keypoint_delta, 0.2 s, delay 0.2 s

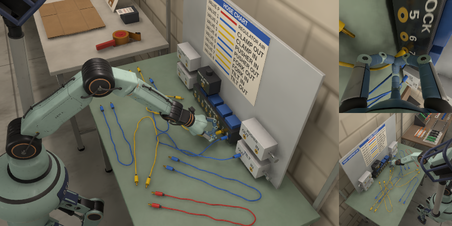R 194 1064 967, 74 66 12, 64 -65 -41, 1, tips 0 -10 133, 4 3 130, -9 6 133. Base. Camera 1105, 0 70 72, 100 0 0

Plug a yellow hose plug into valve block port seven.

R512499506505496500499502504t500510493i493496495m512492490 B500500500
